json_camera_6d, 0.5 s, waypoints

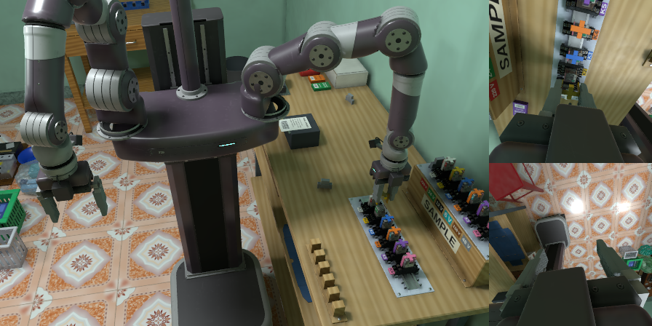R -363 106 913, 3 76 65, -99 13 -10, 94. L 405 95 1207, 3 76 65, -99 13 -11, 33. Base. Camera 985, -3 -76 -65
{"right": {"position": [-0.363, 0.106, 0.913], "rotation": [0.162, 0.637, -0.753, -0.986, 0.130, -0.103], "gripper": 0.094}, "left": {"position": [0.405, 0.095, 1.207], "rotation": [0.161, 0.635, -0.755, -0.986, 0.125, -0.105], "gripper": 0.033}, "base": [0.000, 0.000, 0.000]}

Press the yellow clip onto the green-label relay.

{"right": {"position": [-0.363, 0.107, 0.913], "rotation": [0.163, 0.637, -0.753, -0.986, 0.130, -0.102], "gripper": 0.094}, "left": {"position": [0.407, 0.113, 1.220], "rotation": [0.167, 0.641, -0.749, -0.985, 0.134, -0.105], "gripper": 0.023}, "base": [0.001, 0.000, 0.000]}
